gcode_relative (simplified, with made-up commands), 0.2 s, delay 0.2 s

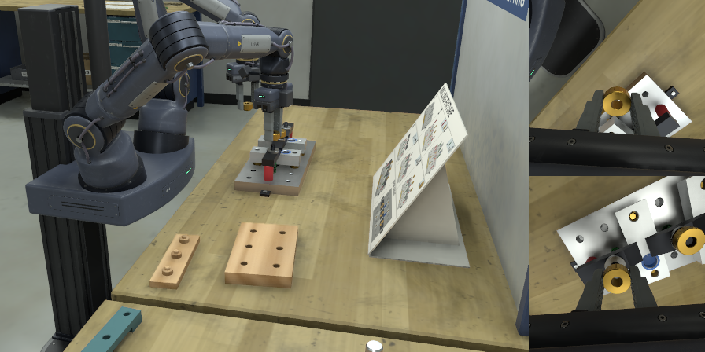R 432 -7 125, 0 0 -100, 27 96 0, 30. L 301 219 132, 0 1 -100, 74 68 0, 32. Base. Camera 741 -1312 559, -23 90 -38, 97 25 1

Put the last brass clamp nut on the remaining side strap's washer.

T1 G91 G1 X0.0 Y0.0 Z0.0 A0.0 B0.0 C0.0 S19.3
T2 G91 G1 X11.0 Y-3.2 Z1.2 A0.0 B0.1 C1.0 S19.3
